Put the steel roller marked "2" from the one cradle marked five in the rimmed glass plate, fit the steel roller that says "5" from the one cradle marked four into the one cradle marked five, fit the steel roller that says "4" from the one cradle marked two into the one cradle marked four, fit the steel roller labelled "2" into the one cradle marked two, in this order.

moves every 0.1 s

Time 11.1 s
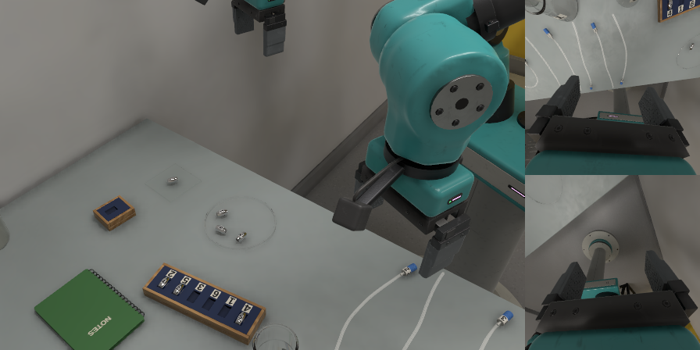C542 R498605462500600500448500585094 L538605340500600500447500585094

R500500500500500500460
R498501495500499500460
R496503486499498501460
R492505474498496502460
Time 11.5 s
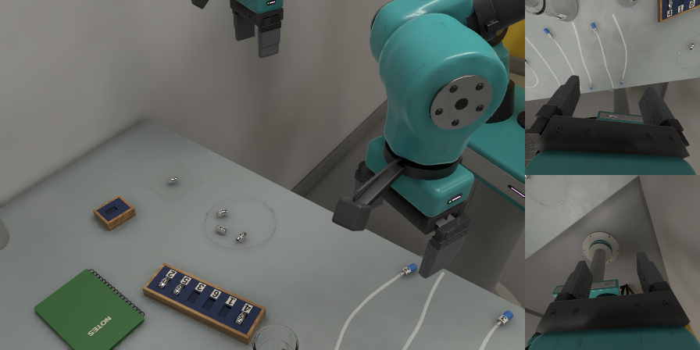C542 R496606457499600499446500584066 L538605340500600500447500585094

R488507463498494502460
R486509456498493502460
R485510452497492503466
R484511451497491503500
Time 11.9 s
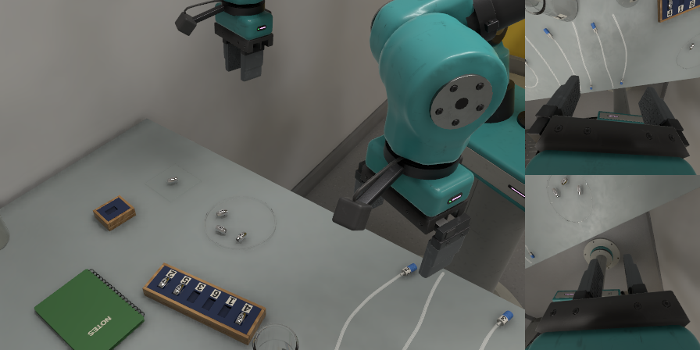C542 R490610438496600495437501577030 L538605340500600500447500585094

R484512451497492503500
R485512452496492503500
R485512451496492503500
R485513452497492503500
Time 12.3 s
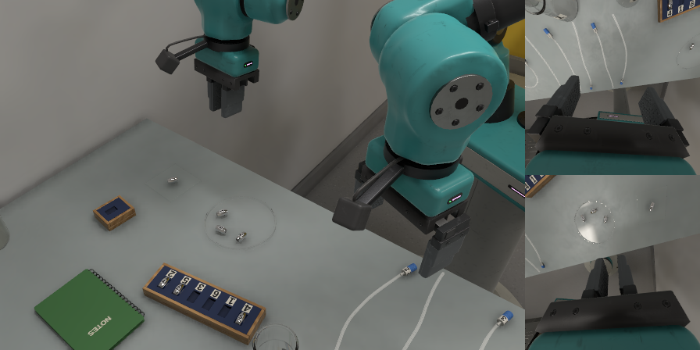C542 R483615417493599490428502569019 L538605340500600500447500585094

R485514452497492503500
R485515453497492503500
R484517453497492503500
R485517455497492503500
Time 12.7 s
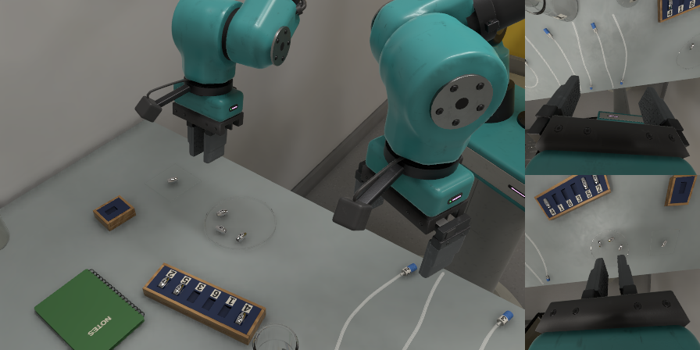C542 R477622396490598485420501560019 L538605340500600500447500585094

R485519454496492503500
R486521454496492503500
R486523456497492503500
R486525458497493503500
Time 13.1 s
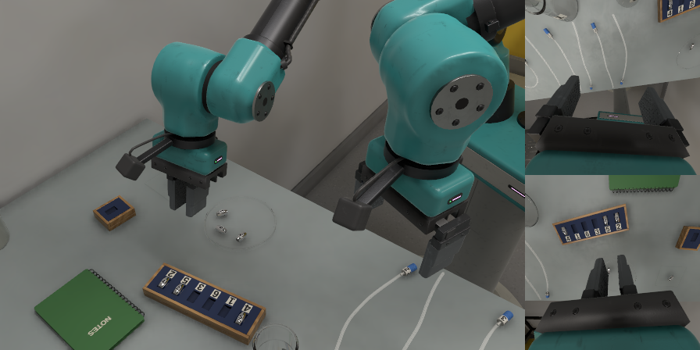C542 R471632376489597479413500549019 L538605340500600500447500585094

R486529461498495502500
R488534465499497501500
R489540470499498501500
R492538479
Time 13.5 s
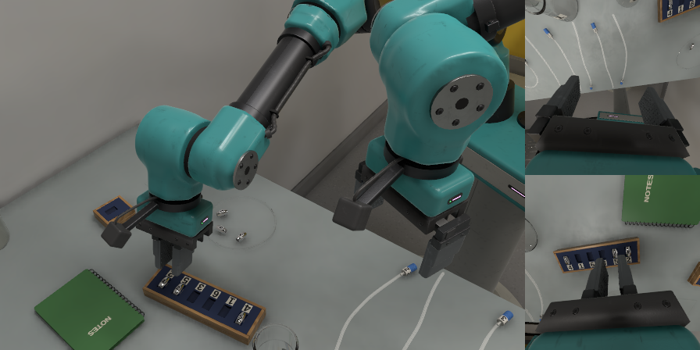C542 R466647362488597477411500545019 L538605340500600500447500585094

R495531489
R498520496
R499513499
R500507500
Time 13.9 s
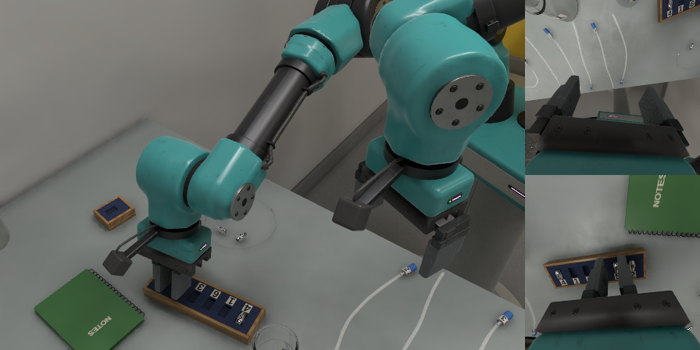C542 R465655360488597477411500545019 L538605340500600500447500585094

R500504500
hold
hold
hold
R498502500500501500500
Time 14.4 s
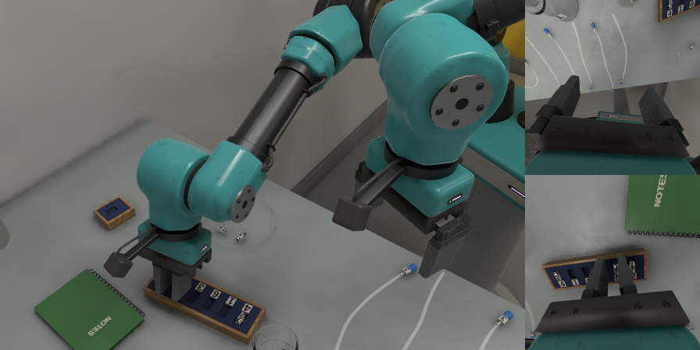C542 R465656360488597477411500546019 L538605340500600500447500585094

R497503499500502500500
R497504499
R498504498
R499506499
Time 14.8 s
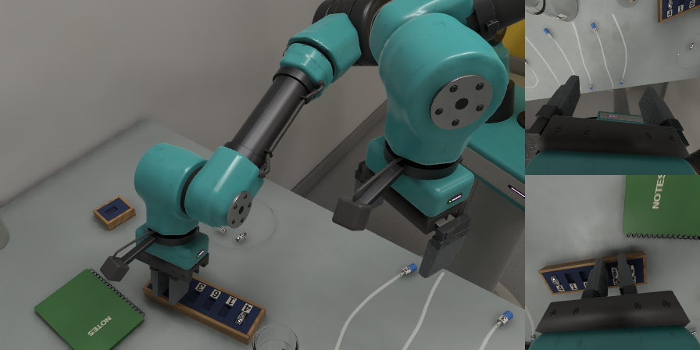C542 R464658359488597477412500547019 L538605340500600500447500585094

R499506500
R499504500
R500503500
R500502500
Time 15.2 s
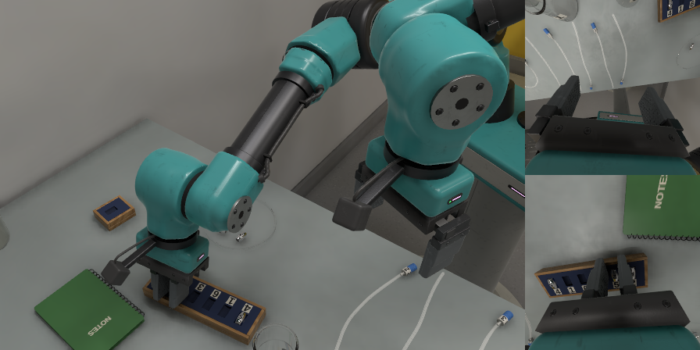C542 R464660360488597477412500547019 L538605340500600500447500585094

R500502500
R500502500500500500481
hold
hold
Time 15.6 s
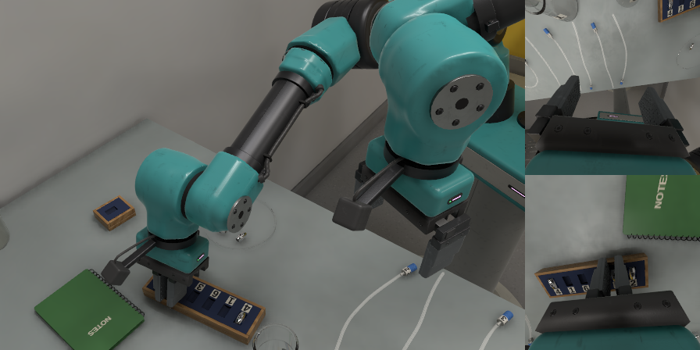C542 R464660360488597477412500547011 L538605340500600500447500585094

hold
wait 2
R500497500
R501493501
R506487509
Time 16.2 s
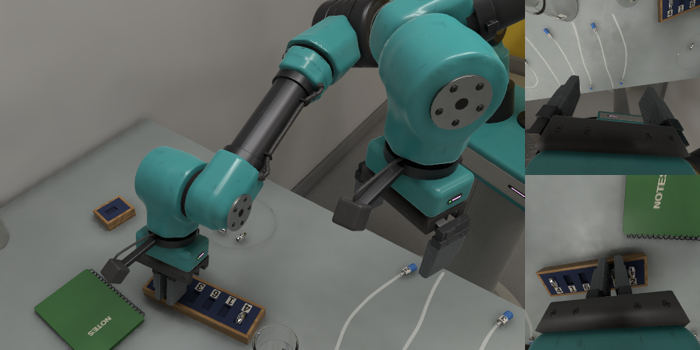C542 R464658360488597477412500547010 L538605340500600500447500585094

R512485519
R518489528
R523496534
R525499537
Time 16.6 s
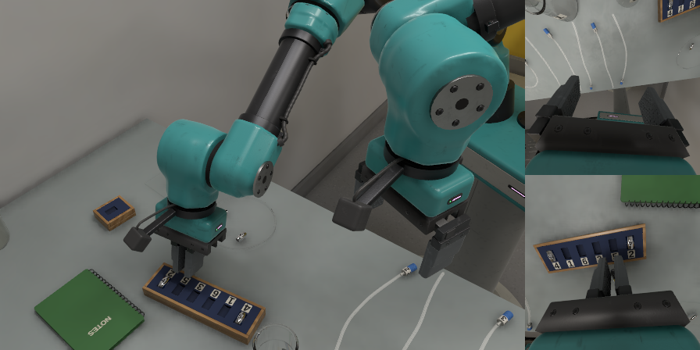C542 R471654371487596477412500547010 L538605340500600500447500585094

R525500538
R526500539
R525500538
R524501537
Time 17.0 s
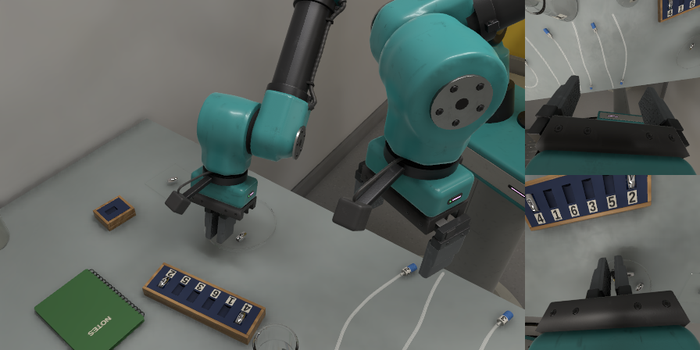C542 R482654387487596477412500547010 L538605340500600500447500585094

R523503536
R519506528
R513508519
R507508510
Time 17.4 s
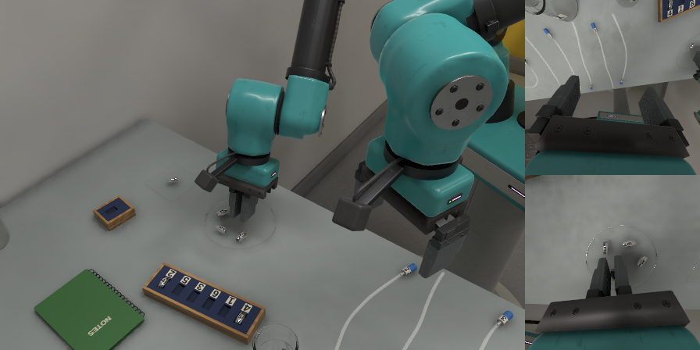C542 R491656400487597477412500547010 L538605340500600500447500585094

R502507504
R500506501
R500503500
R500501499
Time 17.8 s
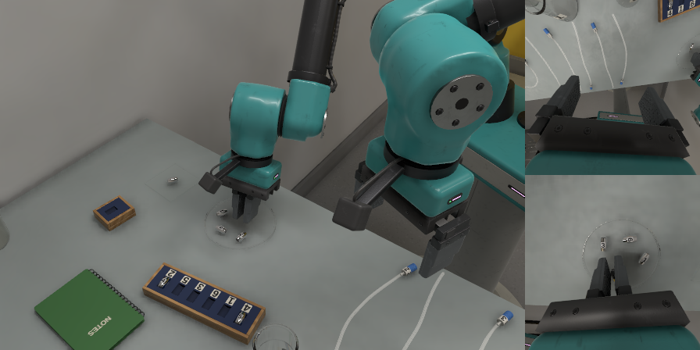C542 R491659401488597477412500547010 L538605340500600500447500585094

hold
hold
hold
R500504500
R500508500
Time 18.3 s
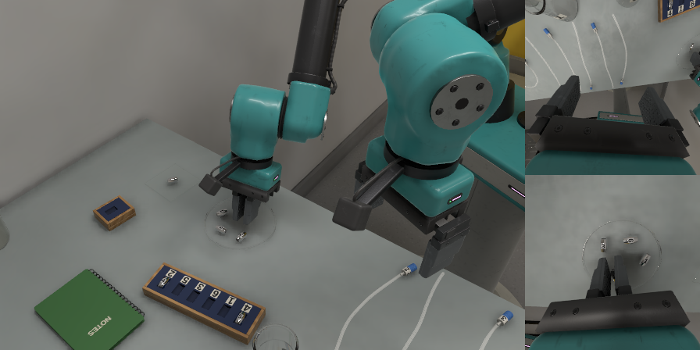C542 R491660401488597477412500547010 L538605340500600500447500585094

R500508500
R500506500
R500504500
R500502500
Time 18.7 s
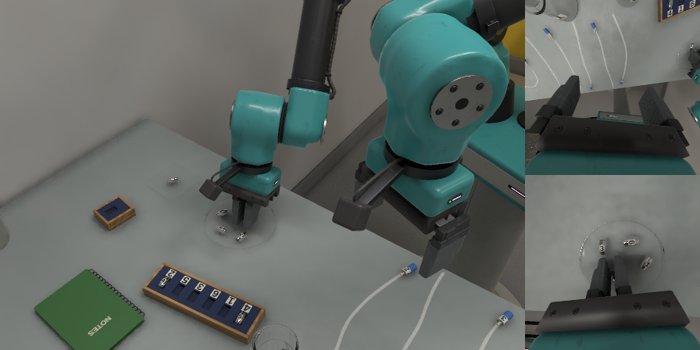C542 R491662400488597477412500547010 L538605340500600500447500585094

hold
hold
R500502500500500500510
R500502500500500500505
R500501500
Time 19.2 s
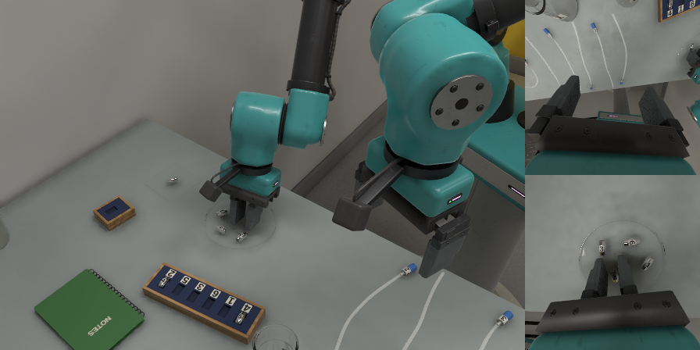C542 R491663400488597477412500547016 L538605340500600500447500585094

hold
hold
hold
R500495500
R500489499500500500503
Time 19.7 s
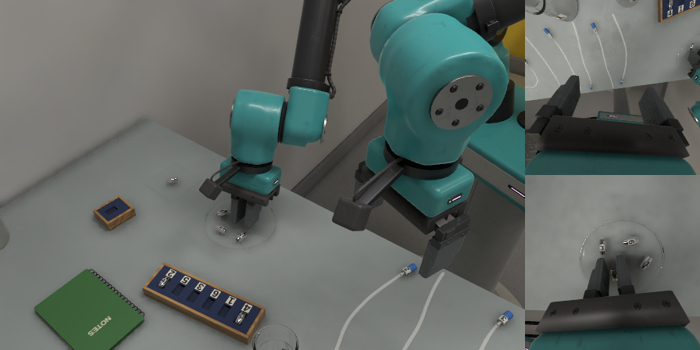C542 R491661401488597477412500547015 L538605340500600500447500585094

R500481491
R499477479
R498482465
R498492454
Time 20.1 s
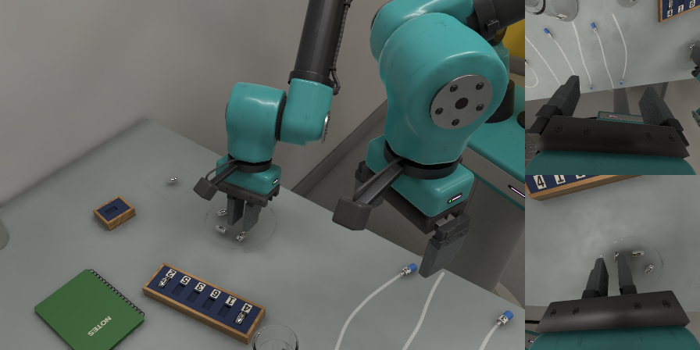C542 R491653389488597477412500547018 L538605340500600500447500585094

R497498448
R497500448
R497500447
R497500449
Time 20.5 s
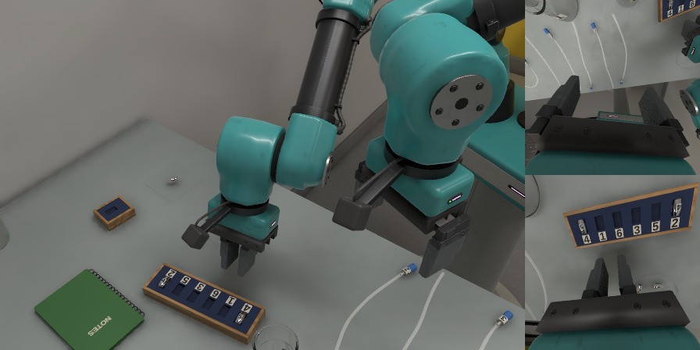C542 R489653366488597477412500547018 L538605340500600500447500585094

R498501450
R498503453
R498506465
R498509478
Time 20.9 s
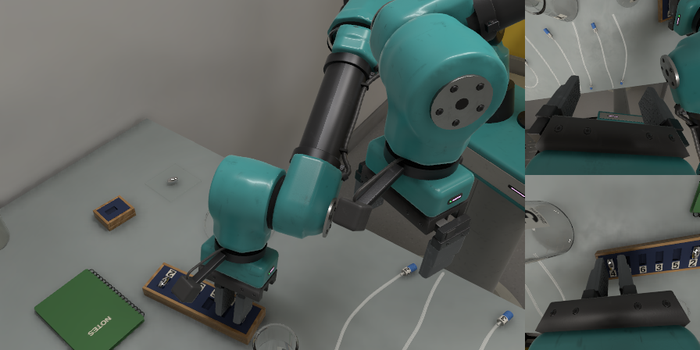C542 R488655348488597477412500547018 L538605340500600500447500585094

R499508489
R500507496
hold
R500502500
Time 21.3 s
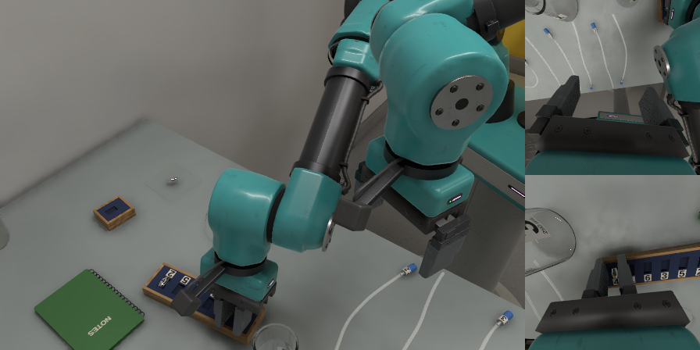C542 R488657346488597477412500547018 L538605340500600500447500585094

hold
R500501500
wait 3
R500504500
R500508501
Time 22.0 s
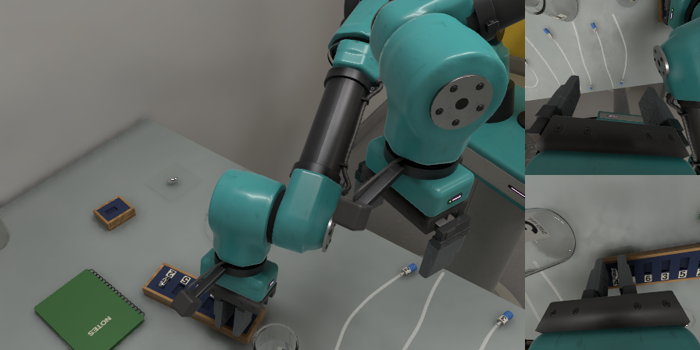C542 R488658346488597477412500547018 L538605340500600500447500585094

R501507501
R500503500
hold
hold
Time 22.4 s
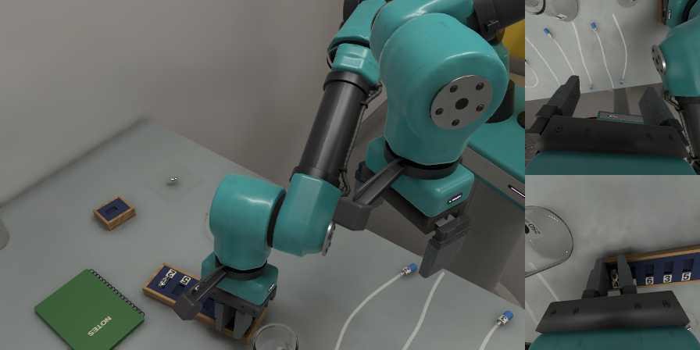C542 R489660347488597477412500547018 L538605340500600500447500585094

R500502500500500500482
hold
hold
hold
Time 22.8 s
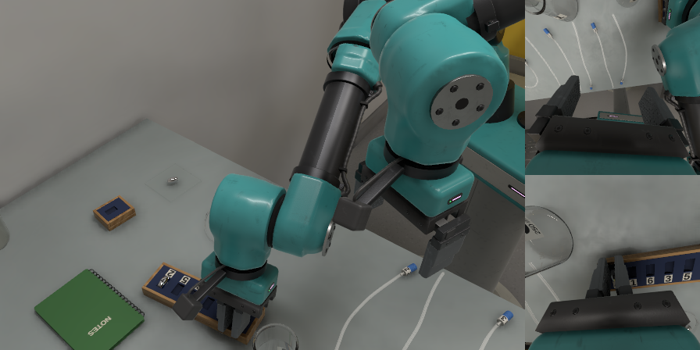C542 R489660347488597477412500547011 L538605340500600500447500585094

hold
hold
R500497500
R498491501
R490484505499500501500
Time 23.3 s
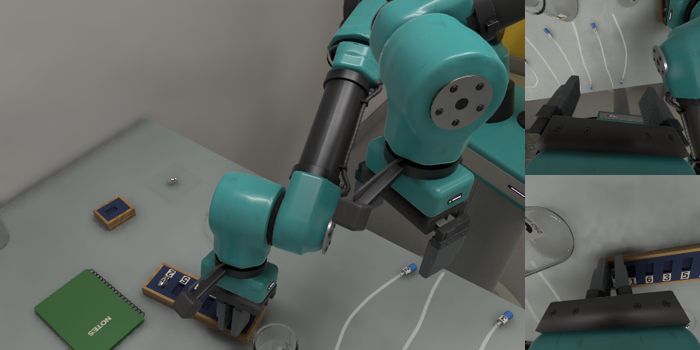C542 R488658347488597477412500547011 L538605340500600500447500585094

R479482511497500502500
R467486518493500504500
R460494522490501505500
R460499522491500504500
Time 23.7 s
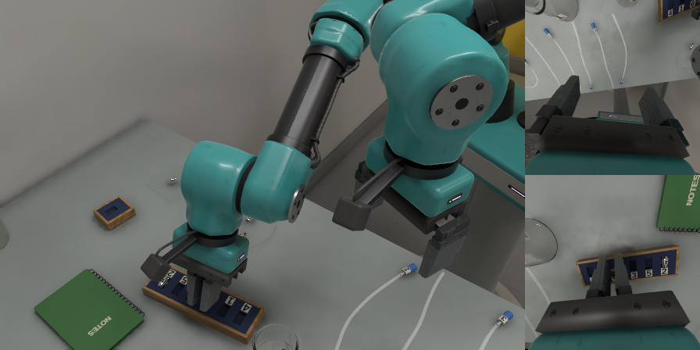C542 R475652354482593468412500547011 L538605340500600500447500585094

R465502519494500503500
R475505514497500502500
R487507508
R495507503
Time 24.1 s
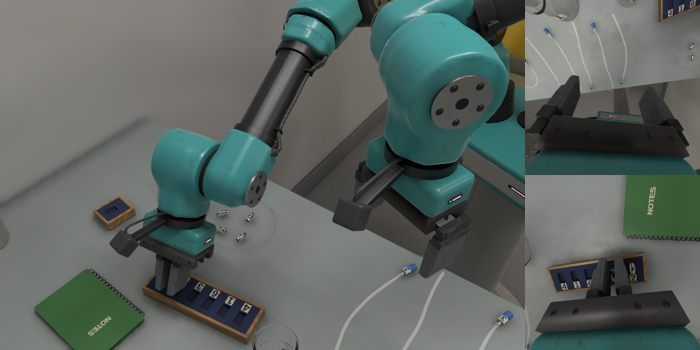C542 R464654360480591463412500547011 L538605340500600500447500585094

R498506501
R499504500
R500503500
hold
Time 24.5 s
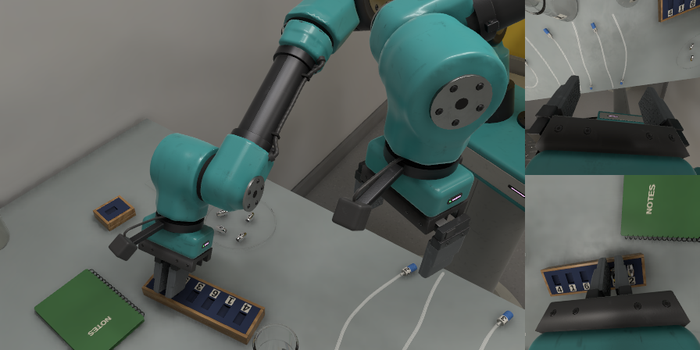C542 R464656360480591463412500547011 L538605340500600500447500585094

hold
hold
R500502499
R500504499
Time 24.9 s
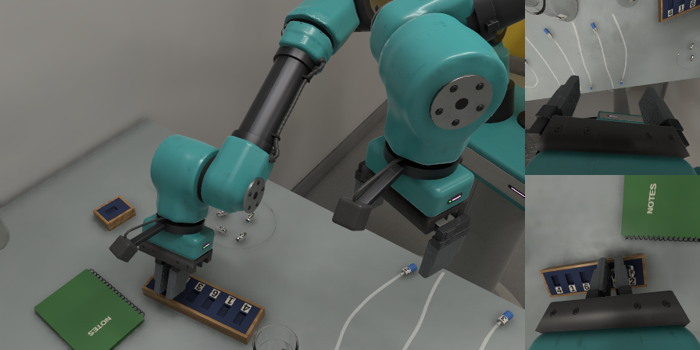C542 R464657360480591463412500547011 L538605340500600500447500585094

R501504501
hold
R500502501501500499500
R500503500503500498500
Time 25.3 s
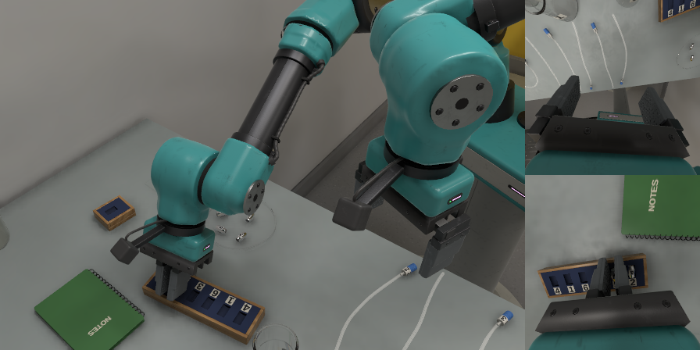C542 R464658360481591464412500547011 L538605340500600500447500585094

R499504499509500495500
R499504498513500493500
R500503498510500495500
hold
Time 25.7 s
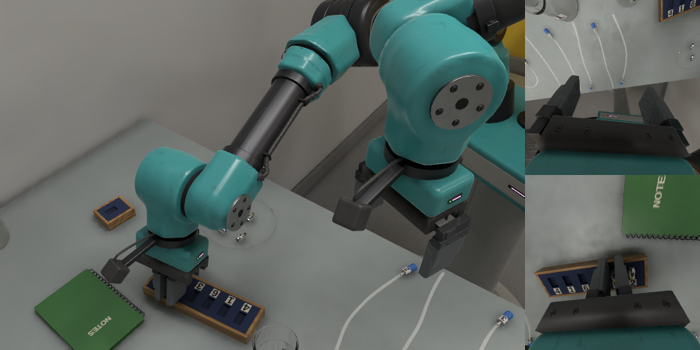C542 R464659360488597477412500547011 L538605340500600500447500585094

hold
R500500500500500500510
R500500500500500500504
hold
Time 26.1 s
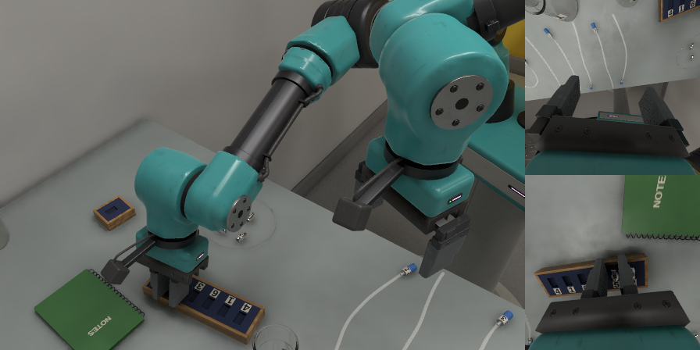C542 R464659360488597477412500547015 L538605340500600500447500585094

hold
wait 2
R500496500
R499492501500500500504
R493488504
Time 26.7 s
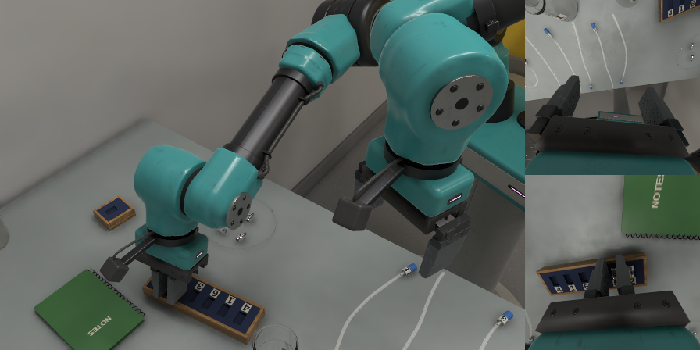C542 R464658360488597477412500547016 L538605340500600500447500585094

R487488507500501500500
R485495508
R488503506
R493506504
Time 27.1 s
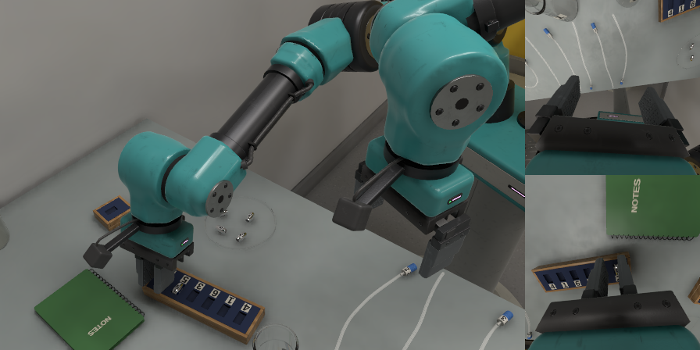C542 R458655363487597477412500548019 L538605340500600500447500585094

R498505501
R499504500
R500503500
hold
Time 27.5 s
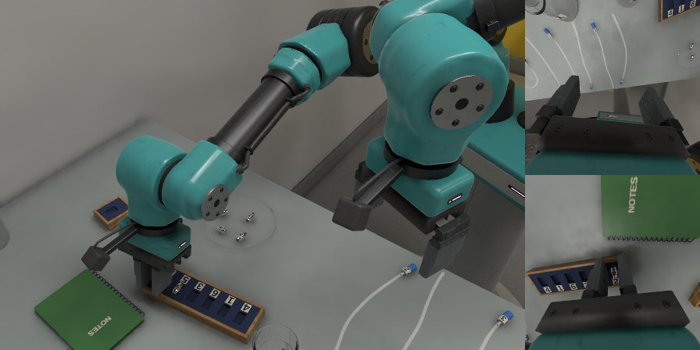C542 R457657364487597477412500548019 L538605340500600500447500585094

hold
hold
R500504499
R501508499
R501508500
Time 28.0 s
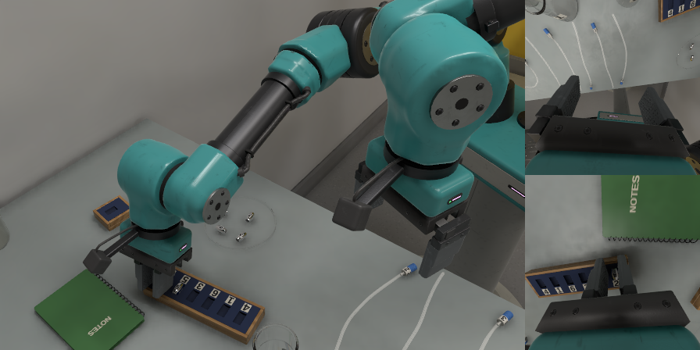C542 R458659363487597477412500548019 L538605340500600500447500585094

hold
hold
R500501500500500500481
hold
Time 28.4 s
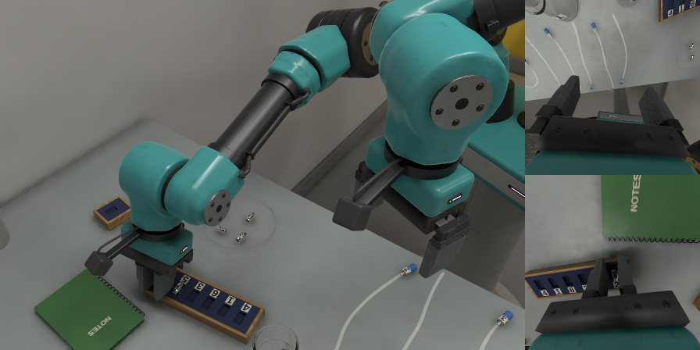C542 R458660363487597477412500548014 L538605340500600500447500585094

hold
hold
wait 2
R500497500
R501492499
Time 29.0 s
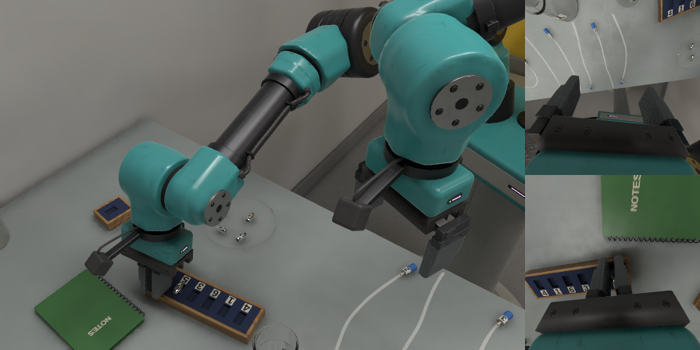C542 R458659363487597477412500548011 L538605340500600500447500585094

R508485495
R517482490499500501500
R528486485496500502500
R536493482493500504500
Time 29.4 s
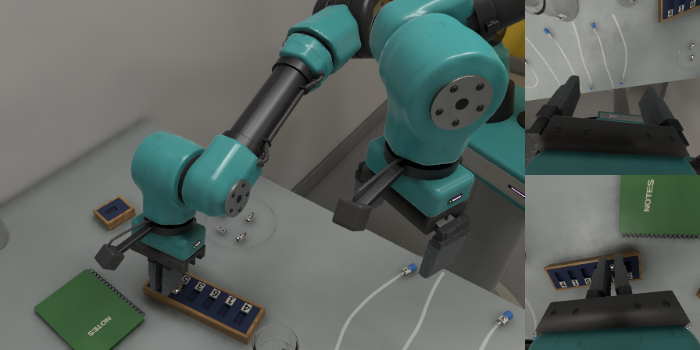C542 R465653359486596475412500548011 L538605340500600500447500585094

R541497480491500505500
R541498479491500504500
R536500481494500502500
R532503483497499501500
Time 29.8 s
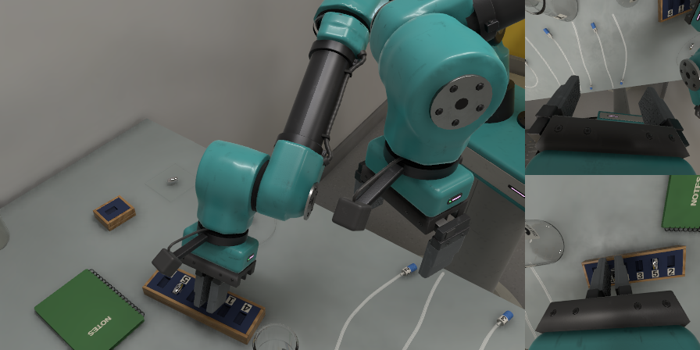C542 R482652350480591464412500548011 L538605340500600500447500585094

R522506489
R512508494
R504508498
R502506499
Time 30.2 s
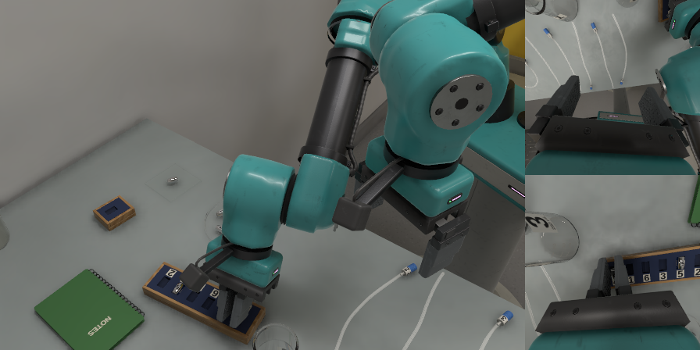C542 R488655347480591463412500547011 L538605340500600500447500585094

R500504500
hold
hold
R500500500
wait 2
R500503500
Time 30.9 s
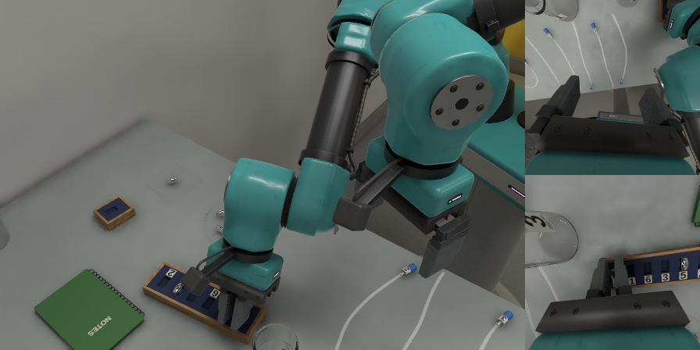C542 R488656347480591463412500547011 L538605340500600500447500585094

R501504500
R501503501
R501502501500501500500
R500503501501501500500
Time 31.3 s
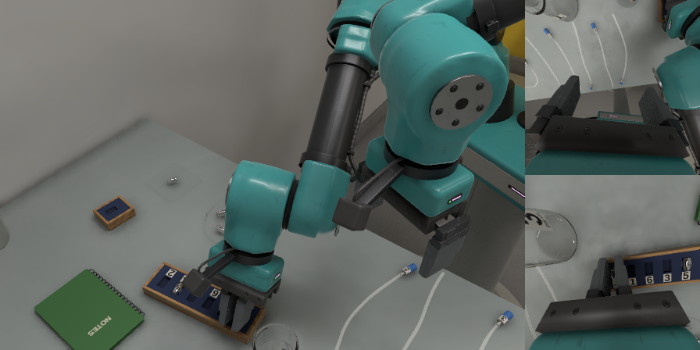C542 R489658347480591463412500548011 L538605340500600500447500585094

R500503500504500498500
R499504499509500495500
R499505498513500493500
R500503499509500495500
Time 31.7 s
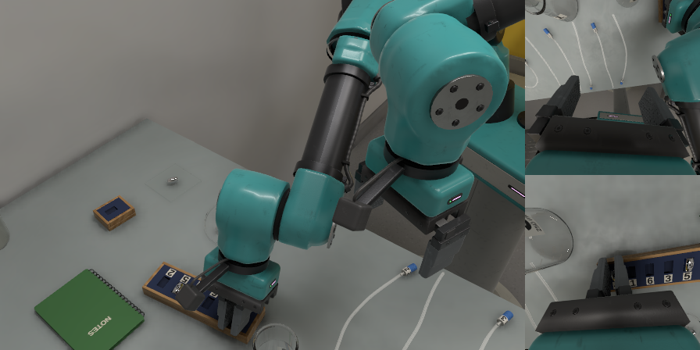C542 R488659347486596474412500548011 L538605340500600500447500585094

hold
hold
hold
R500500499500500500510
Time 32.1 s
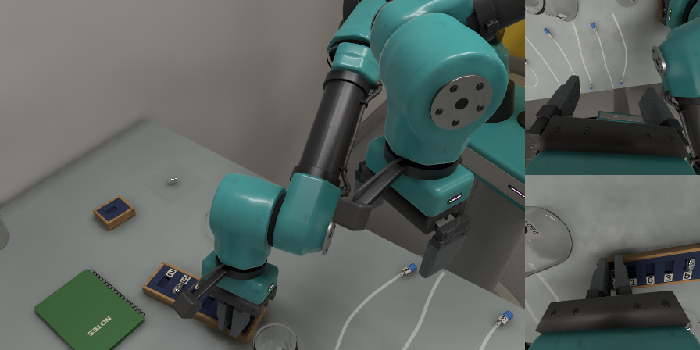C542 R489659347487597477412500548011 L538605340500600500447500585094

R500500499500500500505
hold
hold
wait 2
R500496500
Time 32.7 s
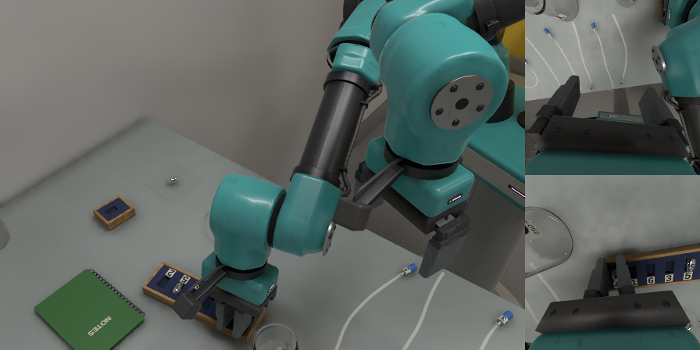C542 R489659347487597477412500548016 L538605340500600500447500585094

R500491503500500500503
R501488515
R501489528
R501493540
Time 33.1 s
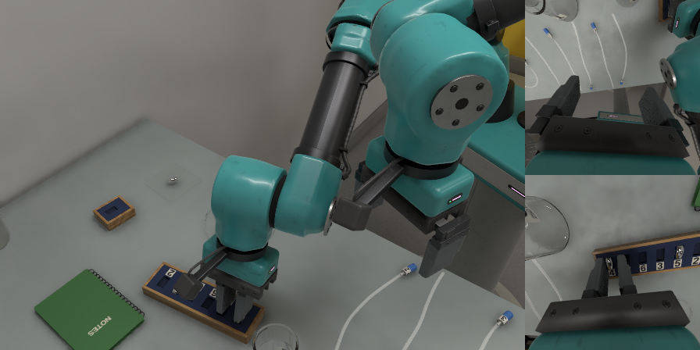C542 R489655353487596477412500548019 L538605340500600500447500585094

R502498547500499500500
R502500550
R503500549
R502500550
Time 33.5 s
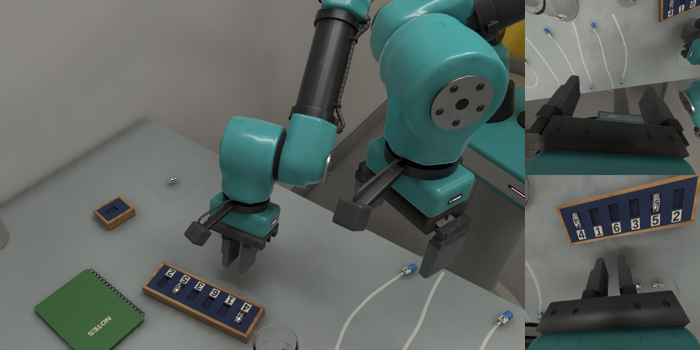C542 R490655374487596477412500547019 L538605340500600500447500585094

R503500549
R502501549
R502503545
R501507533
